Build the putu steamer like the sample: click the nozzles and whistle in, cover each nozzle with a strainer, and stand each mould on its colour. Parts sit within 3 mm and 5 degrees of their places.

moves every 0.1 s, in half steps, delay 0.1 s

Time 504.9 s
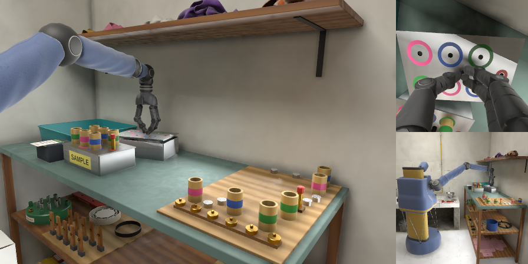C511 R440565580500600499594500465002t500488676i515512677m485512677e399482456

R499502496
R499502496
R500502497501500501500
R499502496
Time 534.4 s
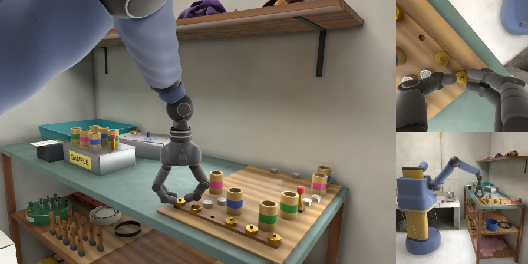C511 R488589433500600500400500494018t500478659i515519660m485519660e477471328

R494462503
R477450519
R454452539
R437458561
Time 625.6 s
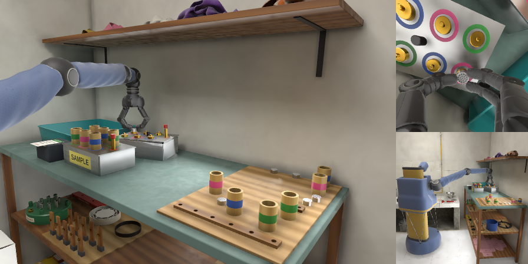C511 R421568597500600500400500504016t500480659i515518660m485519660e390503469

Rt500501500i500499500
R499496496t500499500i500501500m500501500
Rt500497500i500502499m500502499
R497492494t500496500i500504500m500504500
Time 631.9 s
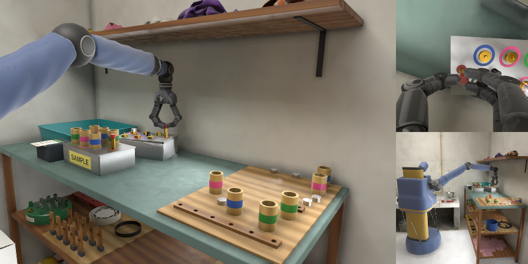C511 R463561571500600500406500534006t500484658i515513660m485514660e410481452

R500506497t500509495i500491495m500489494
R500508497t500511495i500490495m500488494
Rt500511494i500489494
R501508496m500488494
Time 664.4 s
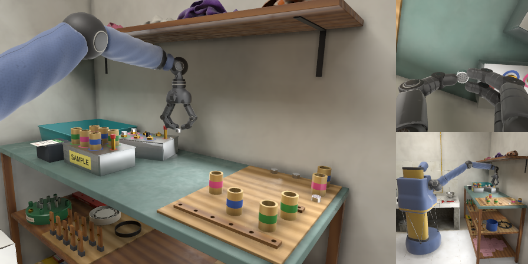C511 R478558549500600499406501534016t500480659i515518660m485517660e422476442

R424478574
R422482575
R422492575
R424502574
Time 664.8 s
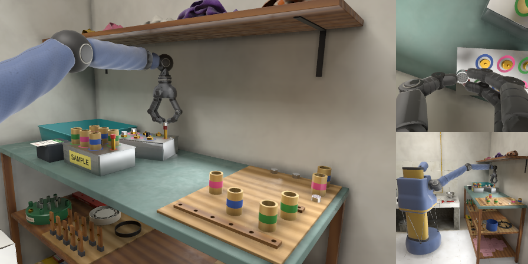C511 R461554566500600499406501534016t500480659i515518660m485517660e407485456

R424514574e467588552
R427526571e477576539
R430530565e485572534
R434530561504500501500e491576531
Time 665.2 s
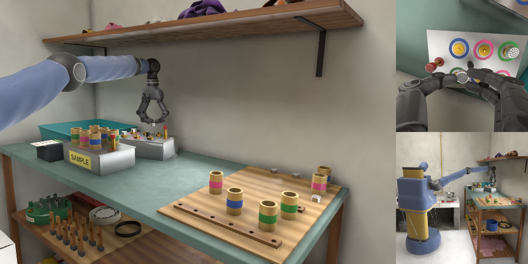C511 R445559583501600498406501534016t500480659i515518660m485517660e397500466

R450524546e500570525
R470514529e508556517
R487502510e513538510
hold
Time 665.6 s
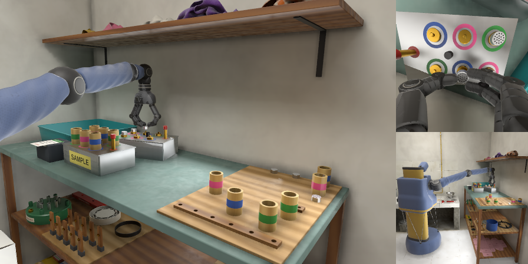C511 R436564592501600498406501534015t500480659i515518660m485517660e394510470

hold
hold
R500504492
R500510489501500501500e510500499
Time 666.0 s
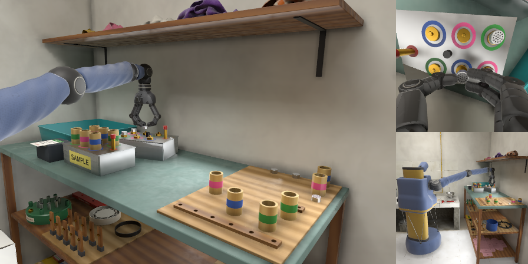C511 R436564593500600499406500534015t500480659i515518660m485517660e395510470

R500514489e510498496
R499514490e508508500
R497514494e506522506
R497508497
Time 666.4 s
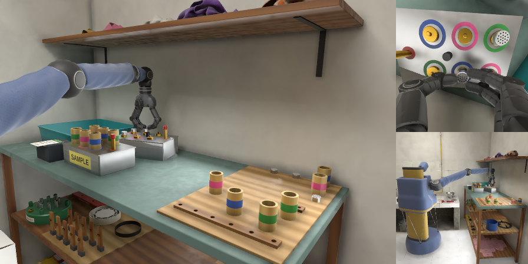C511 R436568592500600500406500534015t500480659i515518660m485517660e395505468

hold
R499498493
hold
hold
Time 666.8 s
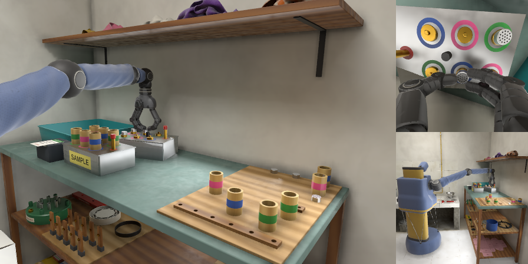C511 R436569592500600500406500534016t500480659i515518660m485517660e396505468

R497496494t500502499i500499500m500499500
R497494494t500501500
Rt500499500i500501500m500501500
R499492493t500497500i500502500m500502500
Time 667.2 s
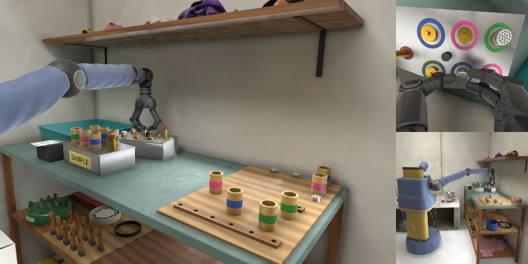C511 R436569592500600500406500534016t500480659i515518660m485518661e396505468

R502476490t500496500i500504500m500504500
R512458483i500504500m500505500
R535448461
R558450439e530452471
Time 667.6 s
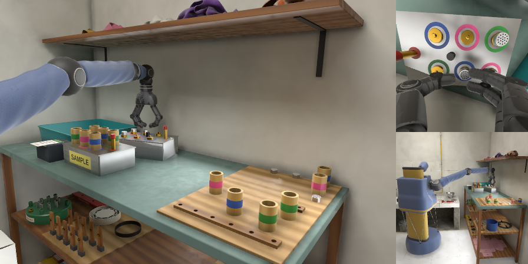C511 R439563590500600500406500534023t500476659i515522660m485522660e396503467

R572454425e537442461
R578464422e542448460
R582478421e544454460
R583492419e546464461
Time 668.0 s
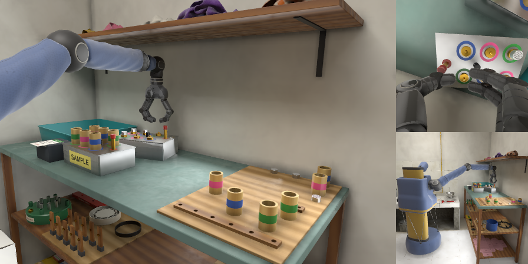C511 R454555575499600500406499534024t500476659i515523660m485523660e403485457

R582498418e547472463
R582498418
R583500419
R583506419
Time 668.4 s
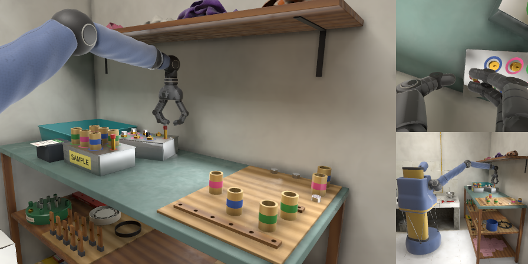C511 R472556558499600501406499534024t500476659i515523660m485523660e414474445

R582510421
R583508419
R583508419
R582508418
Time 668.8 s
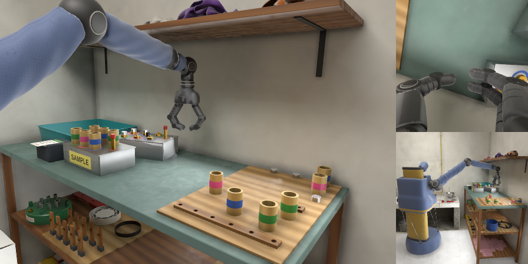C511 R490558542499600501406499534024t500476659i515523660m485523660e424468434

R583508419
R583508419
R582510421
R582508421
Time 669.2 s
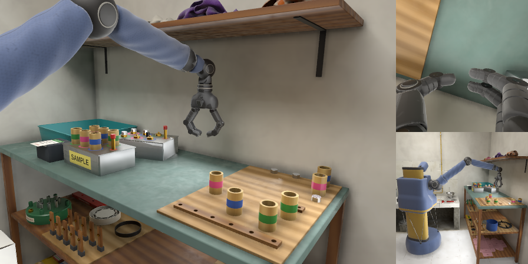C511 R508561525499600501406499534024t500476659i515523660m485523660e434465424

R583508419
R582508421
R582510421
R583510419
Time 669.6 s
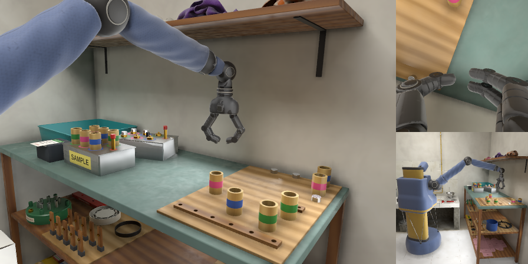C511 R526564509499600501406499534024t500476659i515523660m485523660e443465415

R583510419
R582508421
R582508421
R582508421
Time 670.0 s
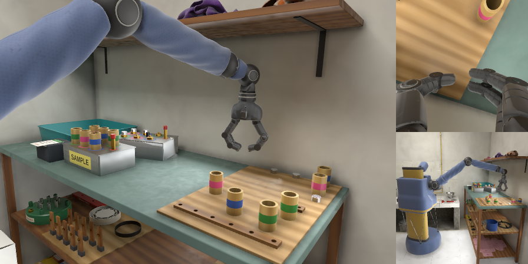C511 R544567492499600501406499534024t500476659i515523660m485523660e452467408

R582510421501500499500
R582508421
R582510418
R582508421
